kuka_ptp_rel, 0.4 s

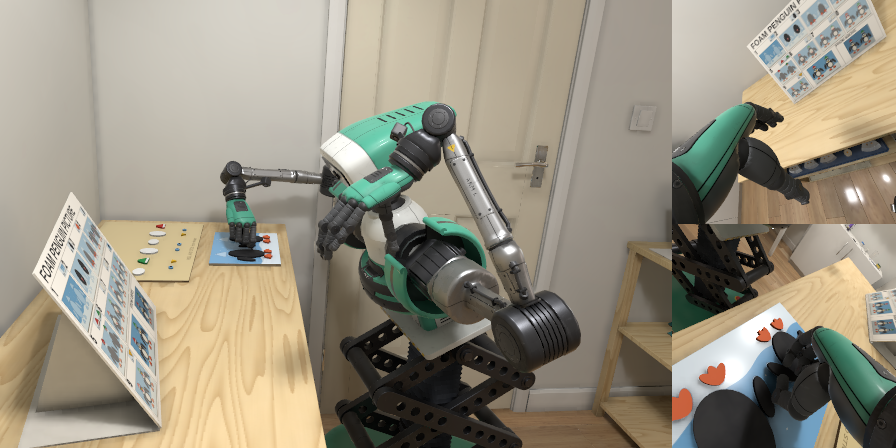R joints 110 102 -82 109 130 -94 -87, 386 -395 12, -1 1 -100, -13 99 1, 4, tips 18 33 106, 19 61 107, 7 44 67, -10 41 59, -22 41 54. L joints 158 90 -65 125 110 -115 40, 339 330 273, 1 0 -100, -100 1 -1, 96, tips 15 12 123, 21 -106 124, 4 -106 125, -13 -107 122, -28 -104 102. Torso joints 67. Base. Camera 653 1097 561, -32 -90 -29, -95 31 7

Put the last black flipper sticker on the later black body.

R: PTP_REL {A1 -0.26, A2 0.04, A3 -0.26, A4 -0.03, A5 -0.14, A6 0.34, A7 -0.37}
R: GRIP(2.1)
R: SET_thumb({thumb_x -0.2, thumb_y -1.5, thumb_z 1.1})
R: SET_index({index_x -0.3, index_y 1.1, index_z 0.8})
